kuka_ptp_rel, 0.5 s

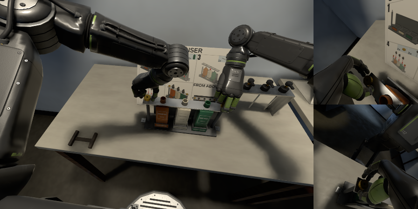R joints 97 32 -101 70 126 -110 -129, 459 -205 175, 0 0 -100, -99 17 0, 32, tips 15 23 124, 24 71 125, 6 70 125, -10 41 66, -22 39 60. L joints 114 11 -116 99 92 -98 150, 462 90 178, 0 0 -100, -36 -93 0, 32, tips 15 -23 125, 23 -70 125, 6 -70 125, -10 -40 66, -21 -39 59. Torso joints 425. Base. Head 7 50. Camera 101 8 569, 64 8 -77, 12 -99 0

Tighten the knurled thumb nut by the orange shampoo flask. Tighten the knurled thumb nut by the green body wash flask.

R: PTP_REL {A1 4.16, A2 -3.14, A3 -7.38, A4 0.47, A5 0.28, A6 -0.53, A7 -12.15}
R: GRIP(32.1)
L: PTP_REL {A1 -1.29, A2 -2.06, A3 -0.03, A4 -5.88, A5 5.89, A6 -3.40, A7 8.24}
L: GRIP(31.2)
